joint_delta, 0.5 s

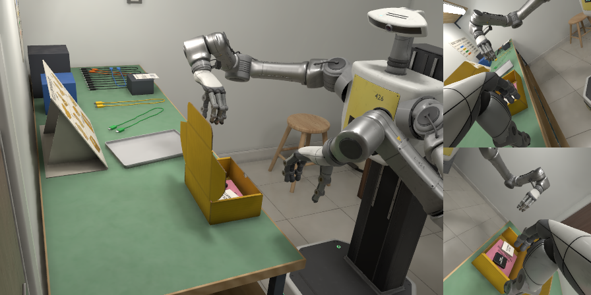R joints 65 56 -33 101 115 -78 -44, 625 -144 1001, 11 20 -97, -17 97 19, 69, tips 12 8 134, 25 93 135, 6 93 136, -11 94 131. L joints 37 63 -4 122 109 -87 -24, 524 262 968, 5 -11 -99, -14 98 -12, 69, tips 12 -9 134, 25 -94 136, 7 -94 135, -11 -94 131. Torso joints 589. Base. Camera 1099 1002 1510, -37 -82 -44, -92 38 7

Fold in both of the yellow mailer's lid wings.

R578373513208536330205501t500500500i500500500m500500500r500500500 L677374397295480444335499t500500500i500500500m500500501r500500500 B500500500
